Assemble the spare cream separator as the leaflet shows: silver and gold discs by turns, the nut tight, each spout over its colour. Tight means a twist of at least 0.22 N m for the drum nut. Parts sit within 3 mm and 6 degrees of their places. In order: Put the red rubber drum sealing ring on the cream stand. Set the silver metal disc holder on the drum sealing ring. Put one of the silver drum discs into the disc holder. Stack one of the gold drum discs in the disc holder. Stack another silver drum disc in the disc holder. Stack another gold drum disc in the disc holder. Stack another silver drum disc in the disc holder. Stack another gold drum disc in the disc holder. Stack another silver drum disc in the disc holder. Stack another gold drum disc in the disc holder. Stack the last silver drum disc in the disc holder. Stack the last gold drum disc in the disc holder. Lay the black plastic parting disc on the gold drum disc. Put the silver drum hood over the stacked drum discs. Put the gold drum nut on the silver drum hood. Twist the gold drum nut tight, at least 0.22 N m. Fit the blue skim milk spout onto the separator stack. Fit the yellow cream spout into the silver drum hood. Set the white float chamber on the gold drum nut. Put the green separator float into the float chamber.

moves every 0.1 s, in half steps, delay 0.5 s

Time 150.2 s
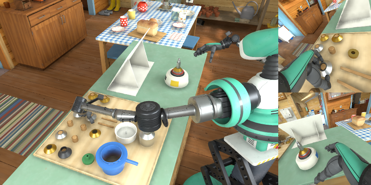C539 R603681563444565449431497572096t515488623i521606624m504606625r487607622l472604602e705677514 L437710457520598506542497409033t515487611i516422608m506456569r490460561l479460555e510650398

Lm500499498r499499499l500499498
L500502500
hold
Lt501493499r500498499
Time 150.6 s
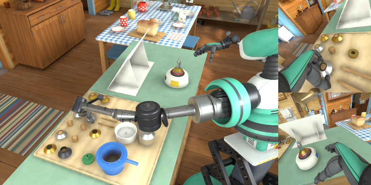C539 R603681563444565449431497572096t515488623i521606624m504606625r487607622l472604602e705677514 L437710457520598506542497409033t515487611i516422608m506456565r490459558l479459553e510650398

hold
L500500500
L500494500
L500484500
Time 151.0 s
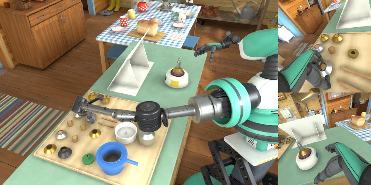C539 R603681563444565449431497572096t515488623i521606624m504606625r487607622l472604602e705677514 L437710457520598506542497409033t515487611i516422608m506455563r490459557l478458551e510650398

L500472500
L502460500
L502458500
L500466500
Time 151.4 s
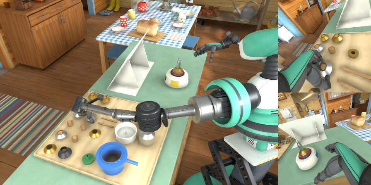C539 R603681563444565449431497572096t515488623i521606624m504606625r487607622l472604602e705677514 L437710457520598506542497409033t515487611i516422608m506455563r490457556l478458551e510650398

L500478500
hold
hold
hold
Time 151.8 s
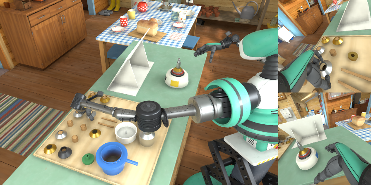C539 R603681563444565449431497572096t515488623i521606624m504606625r487607622l472604602e705677514 L437704457520598506542497409033t516487611i516422608m506455563r490457556l478458551e510649397

L516492507500502500500t500494496i500505498
L537484516t500496495i500503499
L564478526500504500500t500503497i500499501m500501511r500503510l501503509
L588476534500504500500t501501499e522476434
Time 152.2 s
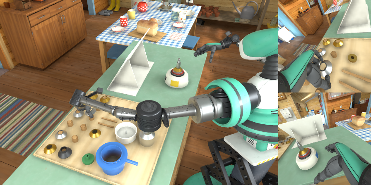C539 R602681563444565449431497572096t515488623i521606624m504606625r487607622l472604602e705677514 L437700457520598506542497409033t516487611i516422608m506455563r490457556l478458551e511648396

L603476543500506502500i500500501
L605474547500506502500i500500501
L603474549500506500500i500501500
L604474551500506500500i500499500
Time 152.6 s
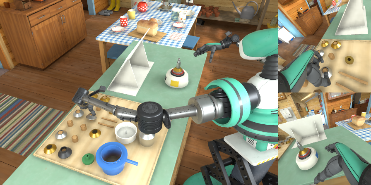C539 R602681563444565449431497572096t515488623i521606624m504606625r487607622l472604602e705677514 L442699459520598506541497409020t516478607i517430606m506455563r490457556l478459551e511646393

L604474555500506500500
L602474557500506500500
L600474558498506500500
L598474560498506500500
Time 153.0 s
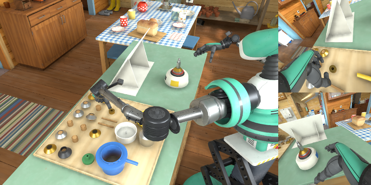C539 R603681563444565449431497572096t515488623i521606624m504606625r487607622l472604602e705677514 L460694466519598505538497408022t517479606i517428607m506456574r490460566l479461559e516641381

L598474562500506500500
L596474564500506500500
L594476564500506500500
L593476566500506500500
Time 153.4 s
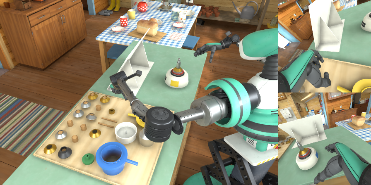C539 R603681563444565449431497572096t515488623i521606624m504606625r487607622l472604602e705677514 L484688479518598503534497406022t517479606i517428607m506456574r490460566l479461560e518639378

L591476570500506500500
L591474572500506500500
L589474572500508502500e480528592
L587474574500506502500e487522601
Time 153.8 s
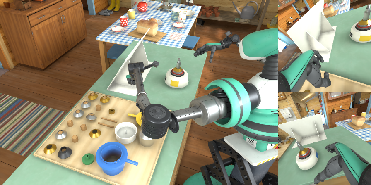C539 R603681563444565449431497572096t515488623i521606624m504606625r487607622l472604602e705677514 L504683491517598502530496405022t517479606i517428607m506456574r490460566l479461560e515640382

L585474577500506502500e493518607
L585476577498506500500
L583476579500506502500
L581476581500506502500
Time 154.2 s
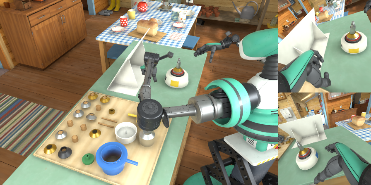C539 R602681563444565449431497572096t515488623i521606624m504606625r487607622l472604602e705677514 L523678505517599501526496404022t517479606i517428607m506456574r490460566l479461560e511646396

L579476581500506502500
L577476581500506502500e535490606
L569486574496504500500
L554498563488504499500
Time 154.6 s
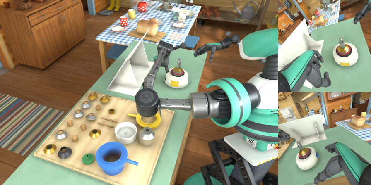C539 R602681563444565449431497572096t515488623i521606624m504606625r487607622l472604602e705677514 L540673520516599499522495403022t517479606i517428607m506456574r490460566l479461560e509650418

L530520536478502495500
L511536513470500494500
L500542502470500494500
L498536500474500496500
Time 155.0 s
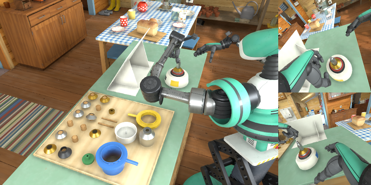C539 R602681563444565449431497572096t515488623i521606624m504606625r487607622l472604602e705677514 L557668537515599497518495402022t517479606i517428607m506456574r490460566l479461560e515651441

L500524500482500497500
L500512500490500499500
L500504500496500500500
L500500498498500500500
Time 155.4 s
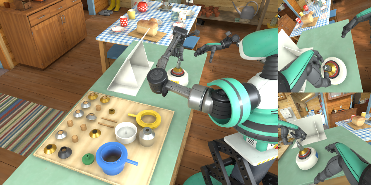C539 R603681563444565449431497572096t515488623i521606624m504606625r487607622l472604602e705677514 L562672543517597482517480404022t517479606i517428607m506456574r490460566l479461560e523649455

hold
hold
L500500500
hold
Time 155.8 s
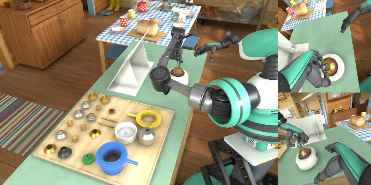C539 R603681563444565449431497572096t515488623i521606624m504606625r487607622l472604602e705677514 L562678543520593469516466407022t517479606i517428607m506456574r490460566l479461560e526650459

Lt499503500i499497500
Lt498508504i498492504
Lt498512511i498487512
Lt499511512i499492511
hold
Lt500502503i501498503
Lt499500501i500497502
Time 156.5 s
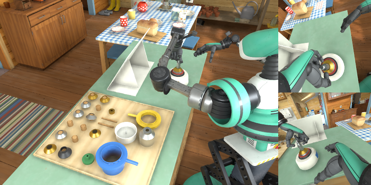C539 R603681563444565449431497572096t515488623i521606624m504606625r487607622l472604602e705677514 L562678543519593468516465408024t516481607i516426608m506456574r490460566l479461560e527650460

Lt500500501
L500496500
L500480500t501501500
L500458500
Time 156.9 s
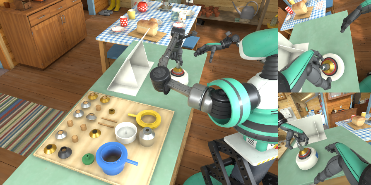C539 R603681563444565449431497572096t515488623i521606624m504606625r487607622l472604602e705677514 L562678543520593468516465408042t515493619i515416619m506456574r490460566l479461560e527650460

L500434500t500501500
L496424494
L474448470502498500500e480478475
L448486441506496500500e452502439
L429512423506494500500e438518410
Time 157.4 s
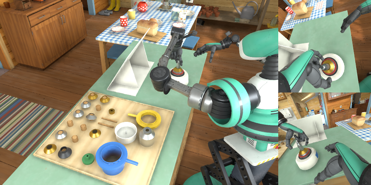C539 R603681563444565449431497572096t515488623i521606624m504606625r487607622l472604602e705677514 L562677543520593468516465408043t515493620i515413621m506456574r490460566l479461560e527649460

L422522417506494500500
L423524419506496500500
L423524421506496500500
L421524421506494500500
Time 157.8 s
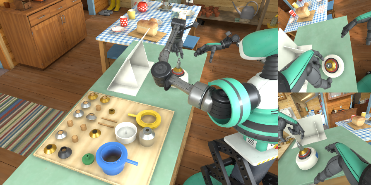C539 R603681563444565449431497572096t515488623i521606624m504606625r487607622l472604602e705677514 L561664541520593469516465408044t515494620i515413621m506456574r490460566l479461560e527644460

L417524423506494500500
L415524425506494500500
L415524425506494500500
L415524427506494502500
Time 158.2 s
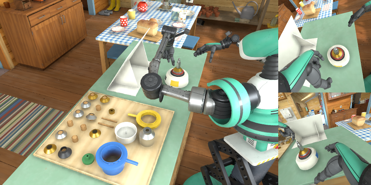C539 R602681563444565449431497572096t515488623i521606624m504606625r487607622l472604602e705677514 L547667527521594474520470407044t515494620i515413621m506456574r490460566l479461560e514648440

L415526429506496502500
L413524432506496502500
L409524434506494500500
L408524436506494500500
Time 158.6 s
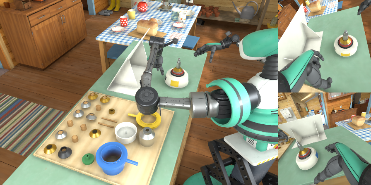C539 R602681563444565449431497572096t515488623i521606624m504606625r487607622l472604602e705677514 L528673510522596480524475406044t515494620i515413621m506456574r490460566l479461560e509650417

L408526436508494501500
L408526438508494501500e517488453
L408524440506494502500e516496463
L406524444506494502500e511496477
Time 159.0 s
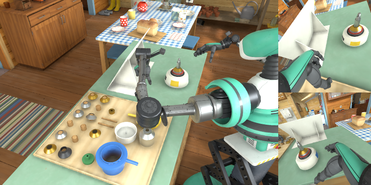C539 R603681563444565449431497572096t515488623i521606624m504606625r487607622l472604602e705677514 L510678496522597486527480406044t515494620i515413621m506456574r490460566l479461560e510646397

L404526442506494502500
L404526444508494501500
L402524446508494501500
L403524450506494502500
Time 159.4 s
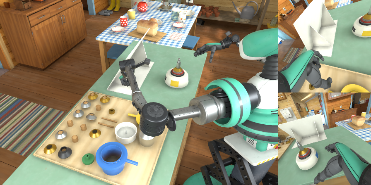C539 R603681563444565449431497572096t515488623i521606624m504606625r487607622l472604602e705677514 L491684483522597492531485406044t515494620i515413621m506456574r490460566l479461560e514641385

L401526452506494502500
L401526452506494504500
L401524454506494504500
L407522460506494504500
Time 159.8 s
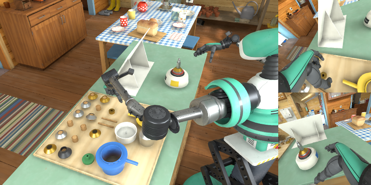C539 R603681563444565449431497572096t515488623i521606624m504606625r487607622l472604602e705677514 L471689472522598498535490407044t515494620i515413621m506456574r490460566l479461560e516641381

L418522467504494502500
L449524479502496502500
L477526491
L494516498
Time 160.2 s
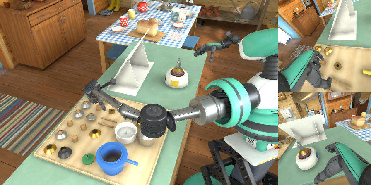C539 R602681563444565449431497572096t515488623i521606624m504606625r487607622l472604602e705677514 L450694462521598504539495408044t515494620i515413621m506456574r490460566l479461560e513643386

hold
hold
hold
L513496487
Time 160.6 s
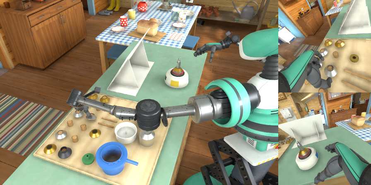C539 R602681563444565449431497572096t515488623i521606624m504606625r487607622l472604602e705677514 L434699456520598508542499409044t515494620i515413621m506456574r490460566l479461560e510649400

L524494476
L534490466
L538492465
L528502474
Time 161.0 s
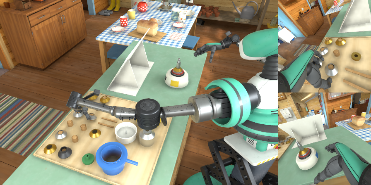C539 R603681563444565449431497572096t515488623i521606624m504606625r487607622l472604602e705677514 L433701456519598508542499409044t515494620i515413621m506456574r490460566l479461560e510650401

L515512487
L502514496
L496510494
L493504492
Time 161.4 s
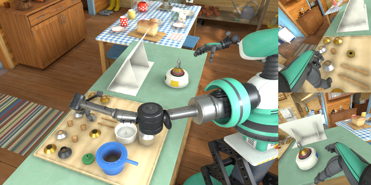C539 R602681563444565449431497572096t515488623i521606624m504606625r487607622l472604602e705677514 L438700451519598508542499409044t515494620i515413621m506456574r490460566l479461560e512646392

L493500490
L491500491
L491500493
L494494494
